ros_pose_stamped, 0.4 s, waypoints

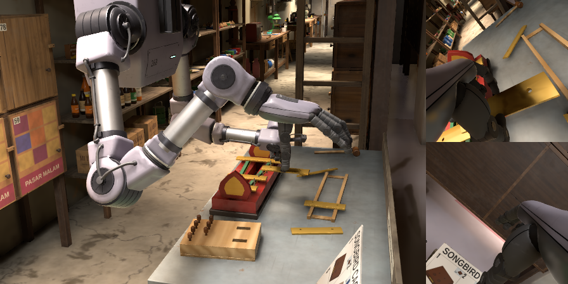R 522 -327 439, 36 1 -93, 92 14 35, 96, tips 15 -12 123, 26 105 124, 5 106 125, -16 106 122, -40 102 103. L 331 451 119, 0 0 -100, 13 -99 0, 20, tips 15 -22 110, 23 -69 110, 5 -45 63, -12 -43 56, -28 -40 51. Base. Camera 617 -1209 728, -30 91 -29, 95 31 -3
right_pose: {position: {x: 0.5215, y: -0.3271, z: 0.4394}, orientation: {x: 0.645, y: 0.742, z: 0.122, w: 0.135}}
right_gripper: {position: 0.0960}
right_thumb: {thumb_x: 0.0150, thumb_y: -0.0121, thumb_z: 0.1231}
right_index: {index_x: 0.0259, index_y: 0.1054, index_z: 0.1244}
right_middle: {middle_x: 0.0050, middle_y: 0.1063, middle_z: 0.1253}
right_ring: {ring_x: -0.0161, ring_y: 0.1062, ring_z: 0.1217}
right_little: {little_x: -0.0397, little_y: 0.1020, little_z: 0.1032}
left_pose: {position: {x: 0.3308, y: 0.4515, z: 0.1187}, orientation: {x: -0.998, y: -0.064, z: -0.001, w: 0.002}}
left_gripper: {position: 0.0203}
left_thumb: {thumb_x: 0.0146, thumb_y: -0.0216, thumb_z: 0.1102}
left_index: {index_x: 0.0229, index_y: -0.0692, index_z: 0.1100}
left_middle: {middle_x: 0.0050, middle_y: -0.0446, middle_z: 0.0628}
left_ring: {ring_x: -0.0117, ring_y: -0.0426, ring_z: 0.0560}
left_little: {little_x: -0.0278, little_y: -0.0404, little_z: 0.0507}
base: {forward: 0.0000, left: 0.0000, turn_left: 0.000}

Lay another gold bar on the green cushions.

right_pose: {position: {x: 0.5217, y: -0.3258, z: 0.4386}, orientation: {x: 0.645, y: 0.742, z: 0.122, w: 0.135}}
left_pose: {position: {x: 0.3312, y: 0.4538, z: 0.1208}, orientation: {x: -0.998, y: -0.064, z: -0.001, w: 0.002}}
left_gripper: {position: 0.0052}
left_thumb: {thumb_x: 0.0196, thumb_y: -0.0506, thumb_z: 0.0952}
left_index: {index_x: 0.0210, index_y: -0.0437, index_z: 0.0941}
left_middle: {middle_x: 0.0050, middle_y: -0.0446, middle_z: 0.0632}
left_little: {little_x: -0.0276, little_y: -0.0405, little_z: 0.0506}
base: {forward: -0.0011, left: 0.0177, turn_left: 0.000}
